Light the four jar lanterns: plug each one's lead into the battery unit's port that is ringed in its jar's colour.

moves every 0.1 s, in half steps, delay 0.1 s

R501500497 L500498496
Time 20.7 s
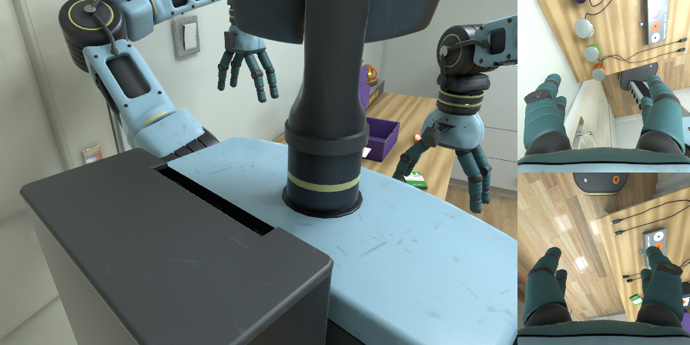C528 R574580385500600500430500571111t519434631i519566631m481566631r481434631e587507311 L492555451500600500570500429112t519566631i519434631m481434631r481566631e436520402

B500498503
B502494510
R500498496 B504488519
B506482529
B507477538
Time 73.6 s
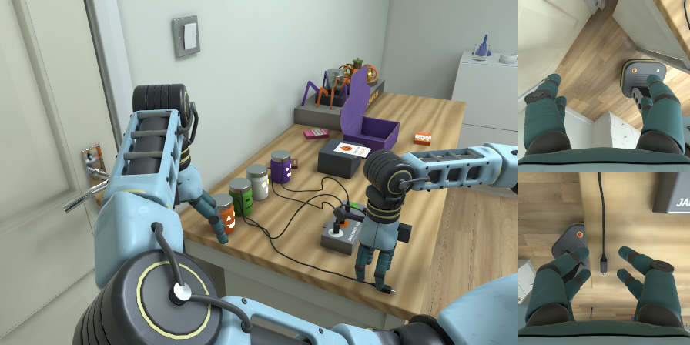C528 R555633391501600500548500588038t518473631i519528631m481528631r481472631e630584403 L466595373500600500598500522112t519566631i519434631m481434631r481566631e478560300

R502530499501500502500t500505500i500495500m500495500r500505500
R502522499t500505500i500495500m500495500r500505500
R502516499t500505500i500495500m500495500r500505500
R502510499t500505500i500495500m500495500r500505500
R502506499t500505500i500495500m500495500r500505500
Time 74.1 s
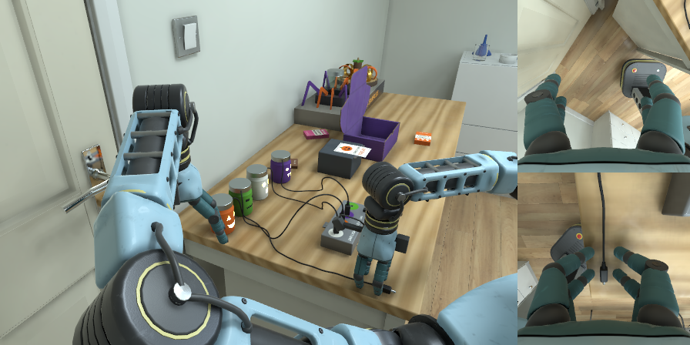C528 R555638391500600500548500588023t518481631i519520631m481521631r481479631e630586404 L466595373500600500598500522112t519566631i519434631m481434631r481566631e478560300

R502504499t500505500i500495500m500495500r500505500
Rt500505500i500495500m500495500r500505500
Rt500505500i500495500m500495500r500505500
Rt500505500i500495500m500495500r500505500
Rt500505500i500495500m500495500r500505500
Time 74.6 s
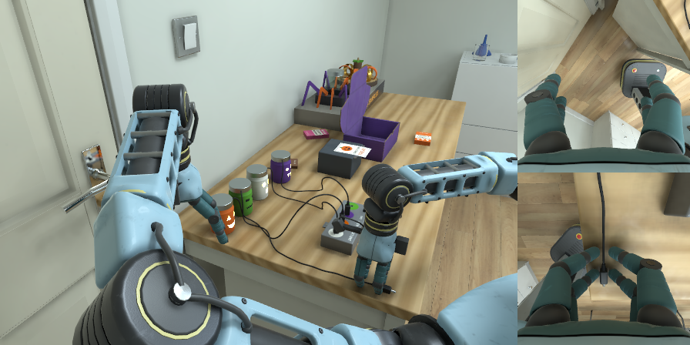C528 R555639391500600500548500588009t518488631i519514631m481514631r481486631e630587404 L466595373500600500598500522112t519566631i519434631m481434631r481566631e478560300

Rt500505500i500495500m500501500r500501500
Rt500505500i500495500m500501500
Rt500504500i500495500r500500499
Rt500505500i500495500
Rt500506500i500494500
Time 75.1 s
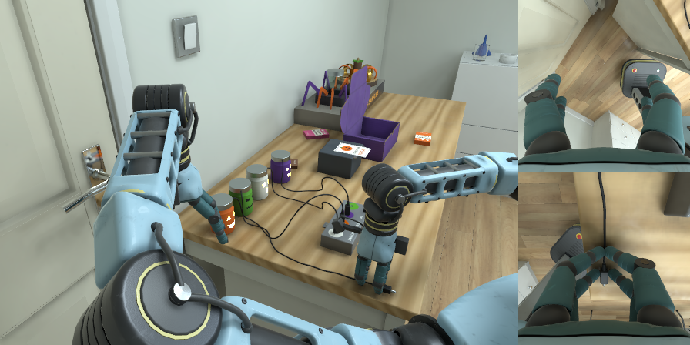C528 R555639391500600500548500588000t518494632i519508632m481514632r481486631e630587404 L466595373500600500598500522112t519566631i519434631m481434631r481566631e478560300

hold
Ri500492499
Rt500518489i500474485m500476488r500523489
Rt500531477i500457464m500458470r500541471
Rt500539464i500450442m500450451r500549452
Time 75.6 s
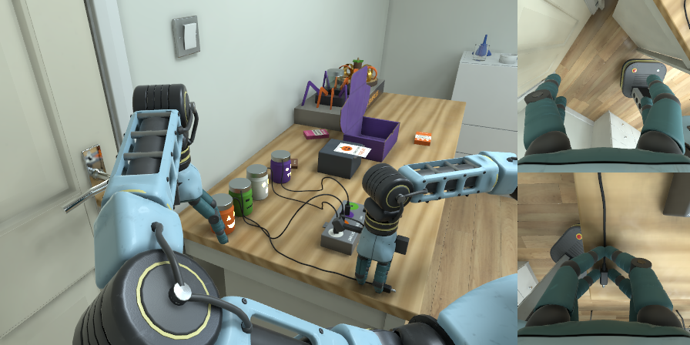C528 R555639391500600500548500588000t518497632i519507633m481512631r481488630e631587404 L466595373500600500598500522112t519566631i519434631m481434631r481566631e478560300

Rt500538466
hold
Rt500536469r500547453
hold
Rt500536468
Rm500452452
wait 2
Rt501512490i500471478
Rt501481501i500509499
Ri500510499
Ri500512500
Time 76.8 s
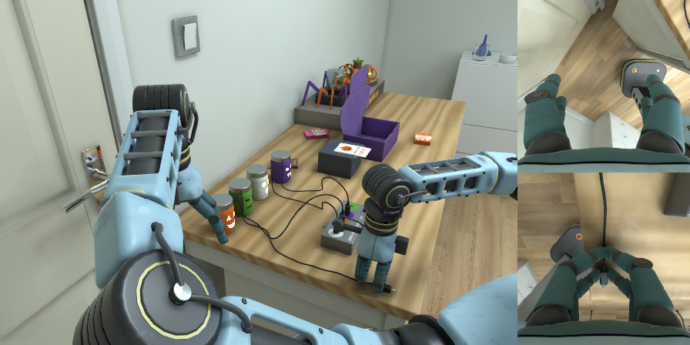C528 R555639391500600500548500588000t518497630i519507632m481511630r481489630e630587404 L466595373500600500598500522112t519566631i519434631m481434631r481566631e478560300

Ri500510500
hold
hold
hold
hold
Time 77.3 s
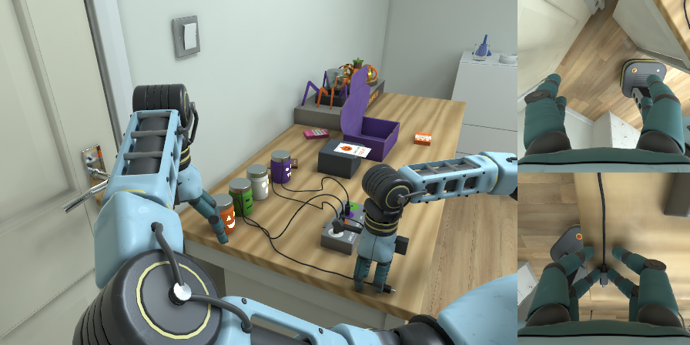C528 R555639391500600500548500588023t519480632i519519631m481511630r481489630e630587404 L466595373500600500598500522112t519566631i519434631m481434631r481566631e478560300

R502484499
R503466501
R504438505502500504500
R507414510503498507500
R511396524507492521500
R516388536511486534500
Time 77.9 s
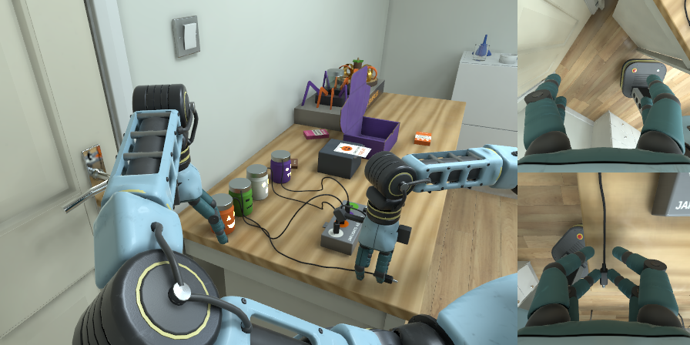C528 R555633392499600500548500588023t519480632i519519631m481511630r481489630e631584403 L466595373500600500598500522112t519566631i519434631m481434631r481566631e478560300

R521394552514480546500
R524404562516480554500
R526420572516480559500
R525434579515480561500
R526446587515482561500
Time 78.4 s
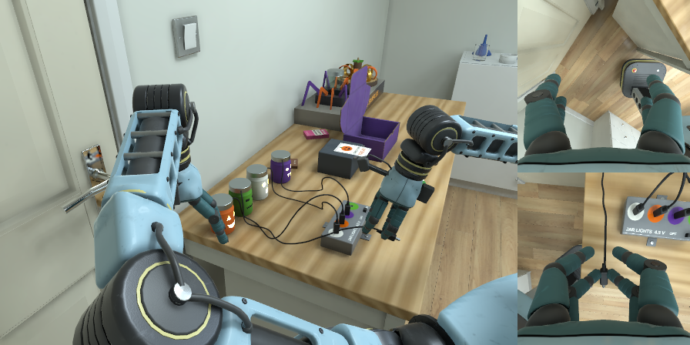C528 R558611402468594507536506593023t519480632i519519631m481511630r481489630e648582404 L466595373500600500598500522112t519566631i519434631m481434631r481566631e478561300

R526458591515484563500
R526470596516486565500
R525482599516486565500
R521494600516488565500e577582481
R519506601516490565500e560590477
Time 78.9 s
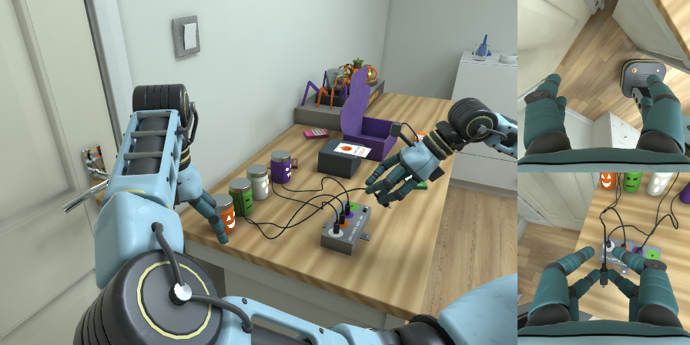C528 R561602421430570509521509597023t519480632i519519631m481511630r481489630e668595404 L466595373500600500598500522112t519566631i519434631m481434631r481566631e478561300

R516518598517494567500e546596475
R514528595517496567500e529602476
R508540586517498567500e510616474
R500550579519500566500e488626473
R493560567517502558500
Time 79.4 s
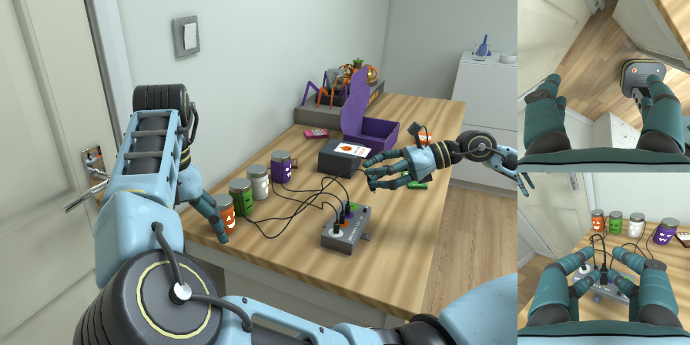C528 R563604440405531510512505599023t519480632i519519631m481511630r481489630e677614399 L466595373500600500598500522112t519566631i519434631m481434631r481566631e478561300

R487566554512504547500
R483562536508504532500
R483552521
R487536510
R493522503
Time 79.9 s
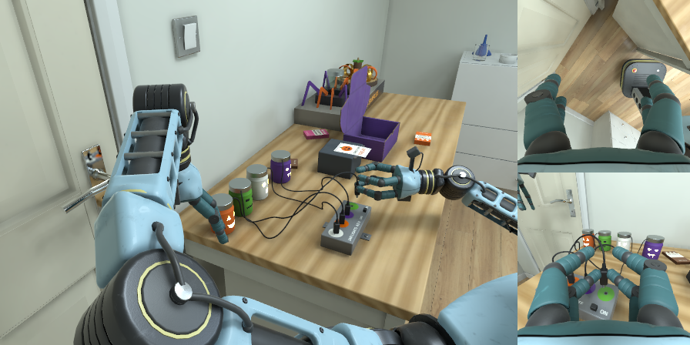C528 R561615451401501512512500599023t519480632i519519631m481511630r481489630e670634394 L466595373500600500598500522112t519566631i519434631m481434631r481566631e478561300

hold
hold
hold
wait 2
R501502497503500501500
R501508497503500503500
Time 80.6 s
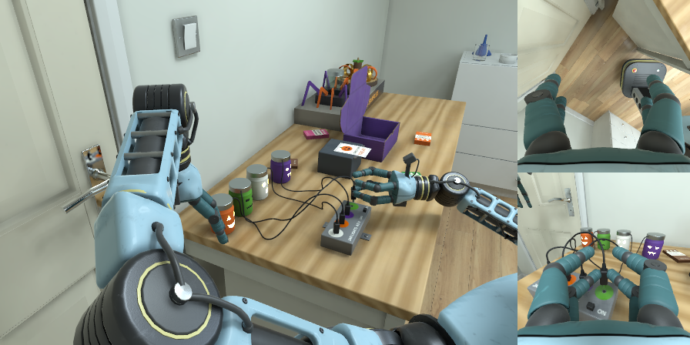C528 R559618452401500512512500599023t519480632i519519631m481511630r481489630e669636394 L466595373500600500598500522112t519566631i519434631m481434631r481566631e478561300

R501512497504500505500
R499514498504500505500
R499514498
R501512497
R502512499501500502500
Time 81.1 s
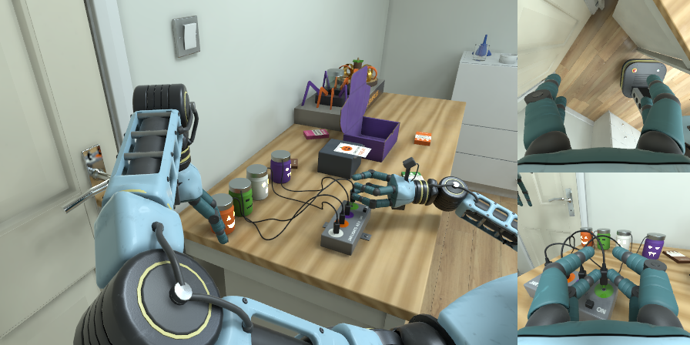C528 R559621451401498512512498599023t519480632i519519631m481511630r481489630e667639393 L466595373500600500598500522112t519566631i519434631m481434631r481566631e478561300

R502514499
R502514499
R502514499
R502514499
R501514497
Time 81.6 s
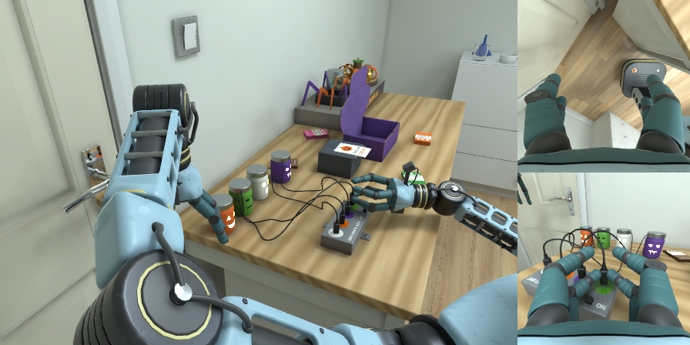C528 R559623451401497512512498599023t519480632i519519631m481511630r481489630e667641392 L466595373500600500598500522112t519566631i519434631m481434631r481566631e478561300

R501516497
R499518498
R499516498
R499516498
R499518498
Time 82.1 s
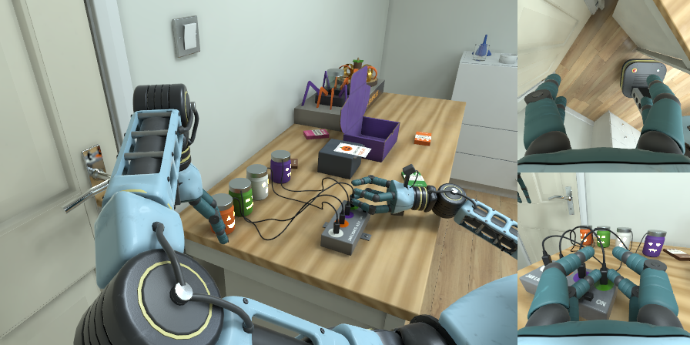C528 R559624451401496513513497599023t519480632i519519631m481511631r481490630e666642391 L467595373500600500598500522112t519566631i519434631m481434631r481566631e478560300

R499522498
R499524498
R499528498
R500500500499500498500
hold
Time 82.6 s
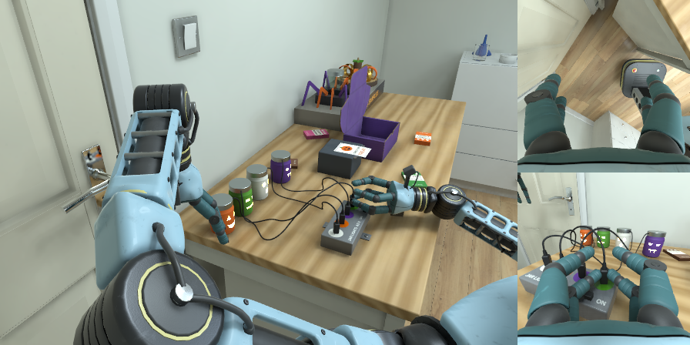C528 R559625451401495513513497599023t519480632i519519631m481511631r481490630e666642391 L467595373500600500598500522112t519566631i519434631m481434631r481566631e478560300

hold
hold
hold
hold
R499500498499498498500m500467479r500532479
R501500497m500496499r500503499
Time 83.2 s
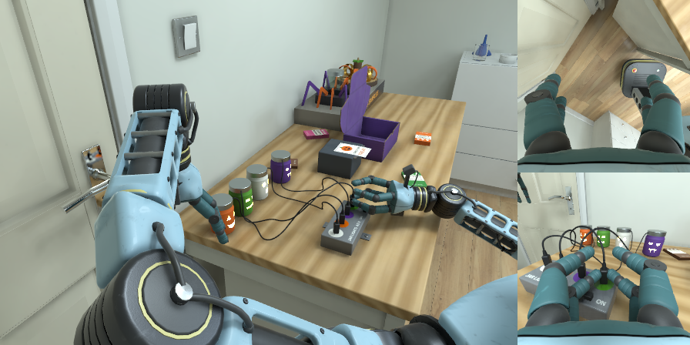C528 R559625451401496513513498599023t519480632i519519631m481511631r481489630e666642391 L466595373500600500598500522112t519566631i519434631m481434631r481566631e478561300

R504500498t500498500i500502500m500502500r500498500
R507500497t500495500i500505500m500504500r500496500
R518498496t500491500i500510500m500513499r500487500
R532492494t500489500i500512500m500521499r500478500
R551480492i500508500m500517500r500483500
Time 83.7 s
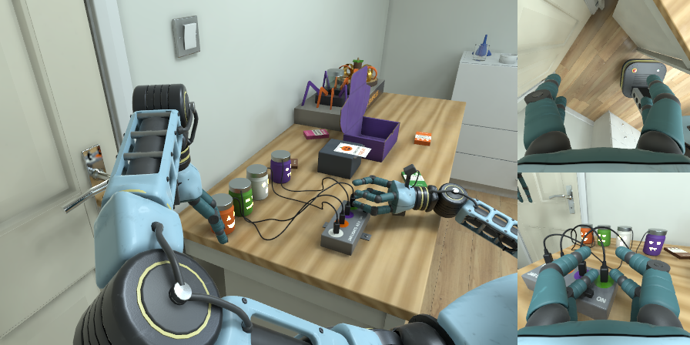C528 R561625451401497512512498599035t519474632i519525631m481519631r481481631e667641391 L466595373500600500598500522112t519566631i519434631m481434631r481566631e478561300

R566466490m500510500r500490500
R575444490i500502500m500503500
R572426489t500500499
R558416492
R541420493
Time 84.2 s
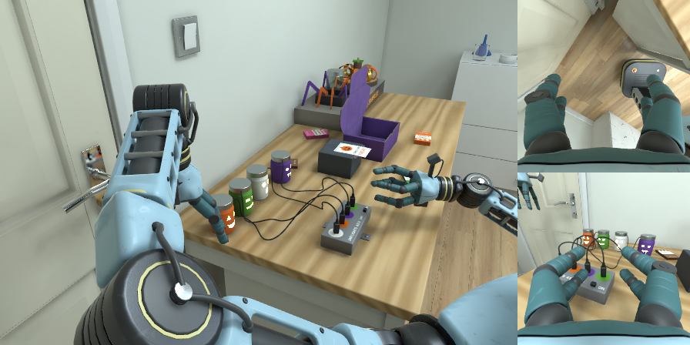C528 R574615450401497512512498599048t519468631i519532631m481532631r481468631e677638388 L466595373500600500598500522112t519566631i519434631m481434631r481566631e478561300

R524434496
R512450497
R505466498
hold
R502490499
